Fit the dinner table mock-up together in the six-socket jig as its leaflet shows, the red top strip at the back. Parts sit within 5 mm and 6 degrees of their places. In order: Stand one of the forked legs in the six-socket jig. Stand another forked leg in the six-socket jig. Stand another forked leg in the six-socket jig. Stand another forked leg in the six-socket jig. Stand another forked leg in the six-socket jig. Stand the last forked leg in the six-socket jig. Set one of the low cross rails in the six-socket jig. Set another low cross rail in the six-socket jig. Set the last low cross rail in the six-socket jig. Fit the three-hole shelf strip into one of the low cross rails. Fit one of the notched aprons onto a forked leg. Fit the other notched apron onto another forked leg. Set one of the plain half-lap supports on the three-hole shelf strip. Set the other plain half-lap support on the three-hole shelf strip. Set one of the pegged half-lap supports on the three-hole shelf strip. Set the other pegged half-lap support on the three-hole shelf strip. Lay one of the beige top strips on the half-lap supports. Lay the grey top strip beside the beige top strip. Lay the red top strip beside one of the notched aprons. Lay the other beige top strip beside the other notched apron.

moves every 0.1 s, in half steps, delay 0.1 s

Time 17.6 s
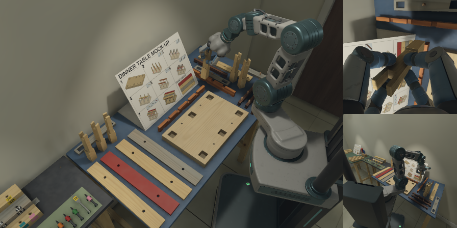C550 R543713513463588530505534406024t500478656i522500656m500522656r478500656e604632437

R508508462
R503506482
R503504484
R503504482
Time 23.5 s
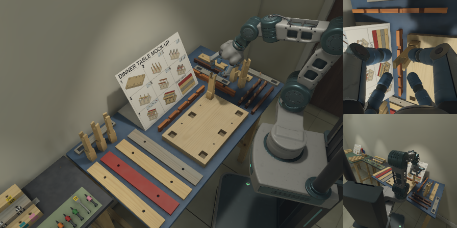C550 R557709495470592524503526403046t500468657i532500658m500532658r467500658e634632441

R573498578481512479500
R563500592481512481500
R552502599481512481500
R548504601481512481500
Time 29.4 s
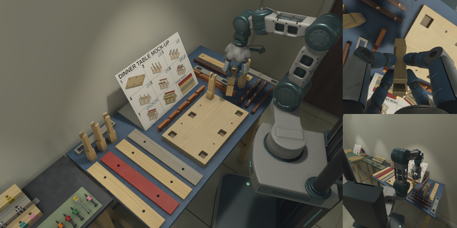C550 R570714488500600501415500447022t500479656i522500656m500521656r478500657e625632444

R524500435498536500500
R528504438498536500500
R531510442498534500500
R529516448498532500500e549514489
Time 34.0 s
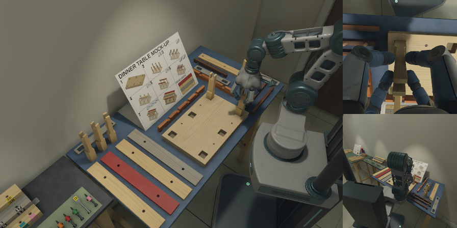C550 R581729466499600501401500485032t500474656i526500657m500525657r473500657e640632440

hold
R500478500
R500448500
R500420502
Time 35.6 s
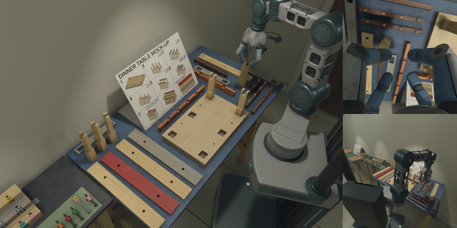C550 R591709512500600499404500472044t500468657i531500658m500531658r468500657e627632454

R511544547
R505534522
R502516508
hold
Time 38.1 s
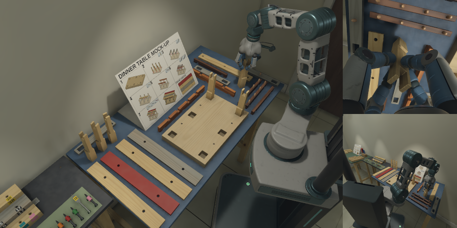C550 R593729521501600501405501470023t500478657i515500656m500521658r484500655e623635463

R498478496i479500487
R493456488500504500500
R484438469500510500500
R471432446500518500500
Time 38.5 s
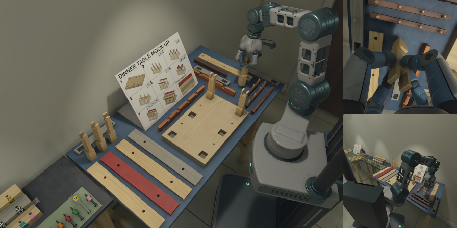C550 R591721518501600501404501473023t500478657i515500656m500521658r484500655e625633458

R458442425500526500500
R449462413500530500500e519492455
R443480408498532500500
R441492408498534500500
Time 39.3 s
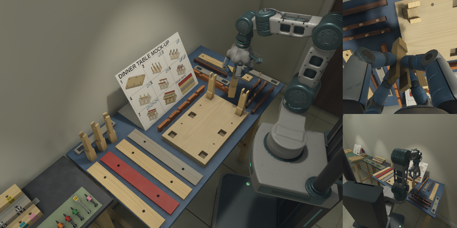C550 R569712482500600501402500518023t500478657i515500656m500521658r484500655e629631445

R446502401498534500500
R454502397498534500500
R462504394498534500500
R470504392498534502500
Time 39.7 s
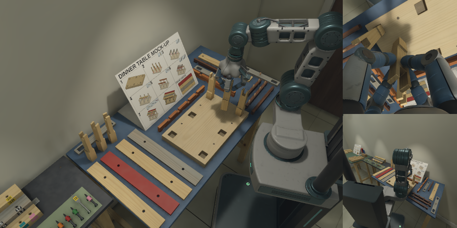C550 R559713460500600501409500542023t500478657i515500656m500521658r484500655e628631446

R480506395498534502500
R490512401496530500500
R497524420496524500500t500519490i479499487m500471483r519499489e484498507
R501536448498516500500e484496499
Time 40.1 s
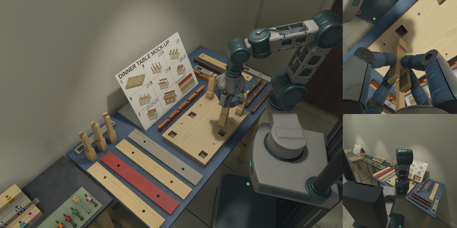C550 R556715442500600501419500559023t500478657i515500656m500521658r484500655e626632449

R504532474498508500500
R501518490
hold
hold
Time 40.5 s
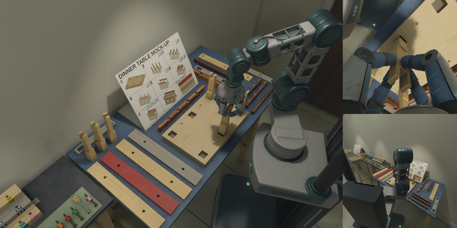C550 R557720437501600500423500563023t500478657i515500656m500521658r484500655e623631449

hold
hold
R500502500500502502500
R500504500
R498506500500502502500
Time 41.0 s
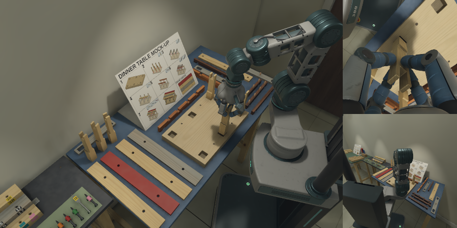C550 R557720437500600500423500564023t500478657i515500656m500521658r484500655e624631449

R498508500
R500510500r518499489
R502510500i480499487r518499489
R500510500
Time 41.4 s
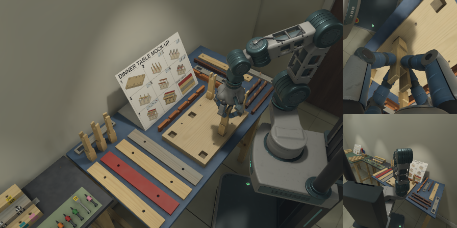C550 R557722437499600500424499564023t500478657i515500656m500521658r484500655e623631449

R500510500
R500510500i480499488m500470482r518499489
R500510500
R500510500
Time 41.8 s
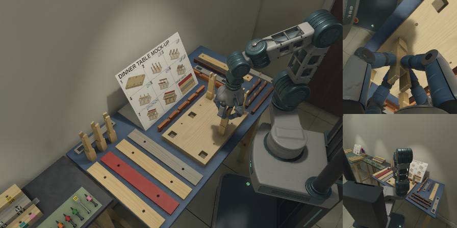C550 R557724437499600500424499564023t500478657i515500656m500521658r484500655e622631449

R500510500
R500510500
R500510500i480499488r518499490
R500510500
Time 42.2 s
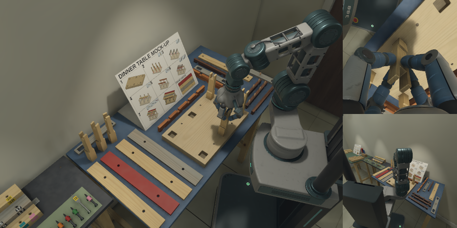C550 R557727437499600500424499564023t500478657i515500656m500521658r484500655e621631449

R500510500
hold
hold
R500500500i480499488r518499490
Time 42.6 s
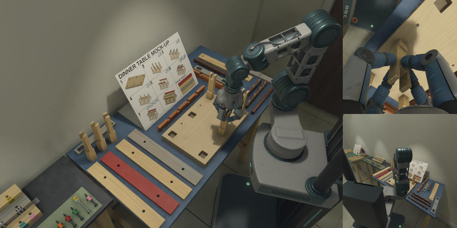C550 R557728437499600500424499564024t500478657i515500656m500521658r484500655e621631449

Ri480499489r518499490
Ri480499489r518499490
Ri480499489r518499490
Ri480499488r518499490
Ri480499488r518499490
Rt500510495i490499494m500484492r509499495
Rt500500501i500500501m500501500r500500499
Rt500498500i502500500m500502500r498500500
Rt500496500i504500500m500504500r496500500
Rt500490499i514500499m500511499r488500500
Rt500488500i516500500m500511499r486500501
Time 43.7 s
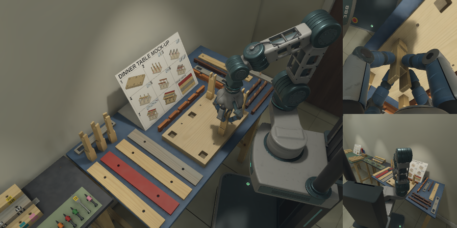C550 R557728437499600500424499564033t500473657i520500656m500526658r479500656e621631449

Rt500494500i512500500m500508499
Ri506500501m500502500r494500501
R500484500r498500501
R500454500
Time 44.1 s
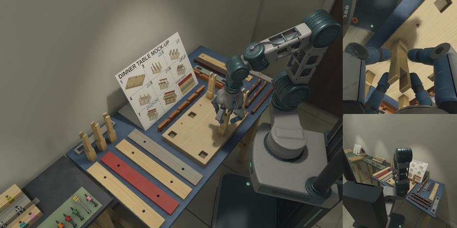C550 R557727437499600500423499564047t500467657i532500657m500533657r468500657e621631449

R496426500500502502500
R490410499
R472418498500506502500
R448442497502512504500
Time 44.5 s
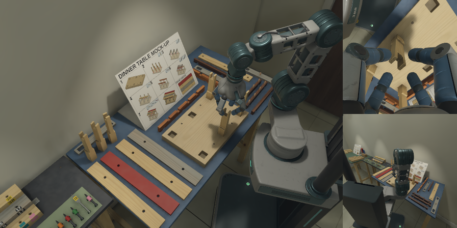C550 R554710437497600500425498566046t500467657i533500657m500532658r468500657e625632450

R420470495504518506500
R398490494506522508500
R388500495507526512500
R386504493507526514500
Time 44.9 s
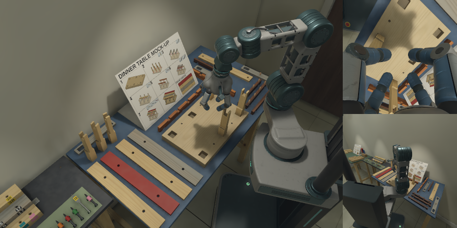C550 R538706436493600503434493575046t500467657i533500657m500532658r468500657e615631449

R386506493507526514500
R384506493505526514500
R382506493505526514500
R384506495507526514500
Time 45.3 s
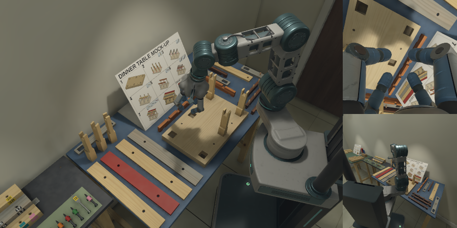C550 R513707435485599508451485586046t500467657i533500657m500532658r468500657e595632445

R384506493507524514500
R384506493507524514500
R384506495507526514500e398534460
R384506495507526514500
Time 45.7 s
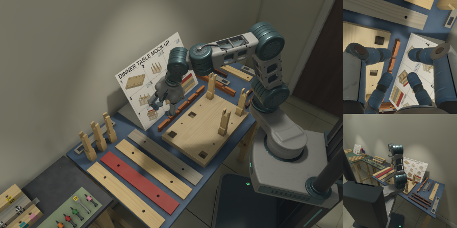C550 R486708434479596517471477593046t500467657i533500657m500532658r468500657e569637436

R384506493507526514500
R382506493507526514500
R382506493507524514500
R384506493507524514500
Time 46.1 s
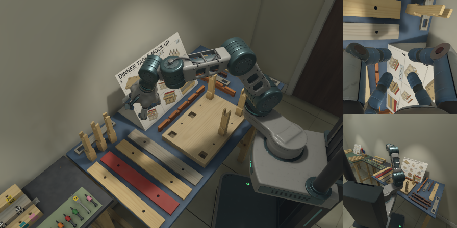C550 R462709433474593525491472596046t500467657i533500657m500532658r468500657e546645426

R384506493507526514500
R386508493507524514500
R398512494507522512500
R420516495507518510500
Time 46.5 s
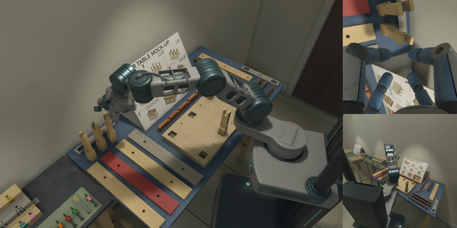C550 R441711432472591532508469595046t500467657i533500657m500532658r468500657e529653415

R446514497506512508500
R474506500
R494500504
hold
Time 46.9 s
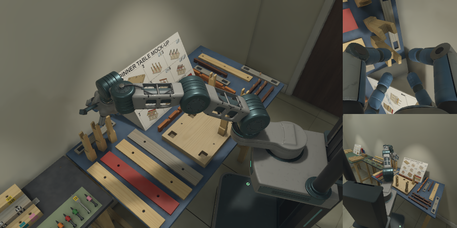C550 R432713432471589536516468593046t500467657i533500657m500532658r468500657e516662404

hold
R498520500
R498542500502500500500e503522520
R500556504
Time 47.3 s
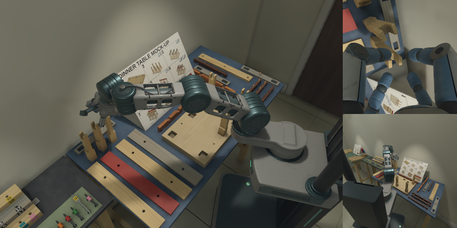C550 R432717432470588537516467593046t500467657i533500657m500532658r468500657e517663407

R500560500
R500554500
R500544502
R500534500
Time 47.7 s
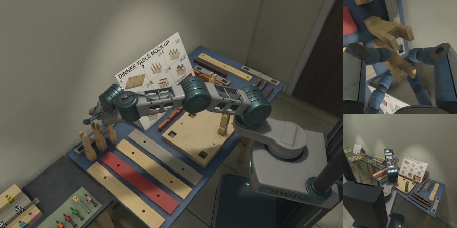C550 R432728432471588537516466593046t500467657i533500657m500532658r468500657e518669411

R500524500
hold
R500504500
hold
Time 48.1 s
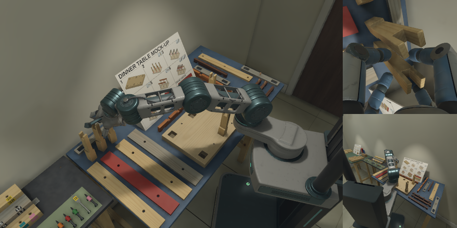C550 R432731432470588537516466593046t500467657i533500657m500532658r468500657e518670411

hold
hold
Rt500511500i489500500m500488500r512500500
hold
Rt500511500i488500500m500487500r512500500
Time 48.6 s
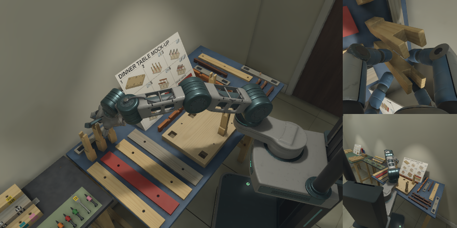C550 R432732432470588537516467593031t500475657i526500657m500525658r475500658e518670412

Rt500502499i497500498m500496498r503500498
Rt500507496i488500494m500488493r512500494
Rt500513493i478500488m500478487r522500488
Rt500516492i475500486m500475486r525500486
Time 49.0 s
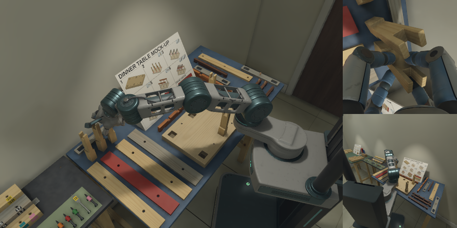C550 R432732432470588537516467593025t500477656i523500657m500522657r478500657e518670412

hold
R500496500
R500492500
R504478500
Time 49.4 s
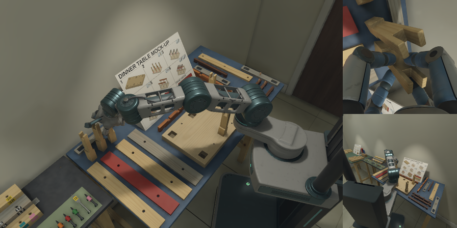C550 R432731432470588537516467593024t500478656i522500656m500521656r479500656e518670412

R514458501
R534448502500498500500
R560450502500496500500
R584462505500494500500
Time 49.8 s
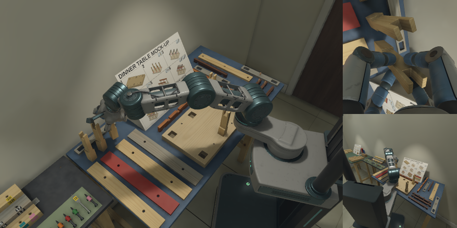C550 R437723432470588537515466593024t500478656i522500656m500521656r479500656e521665412

R600476506500492500500e599458548
R610484506500490498500e609462549
R612488505498490498500
R612488505498490498500
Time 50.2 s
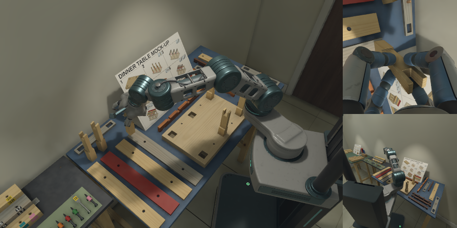C550 R460718433467588535508466594024t500478656i522500656m500521656r479500656e548653424

R610488504498490498500
R610490504498492498500
R610494502498492498500
R606502502500492498500
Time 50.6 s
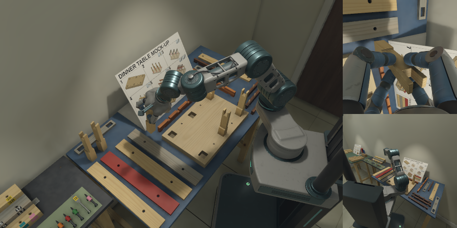C550 R480716434465588532503467594024t500478656i522500656m500521656r479500656e565646429

R598510504500492498500
R576522502498492498500
R548534503
R522534501
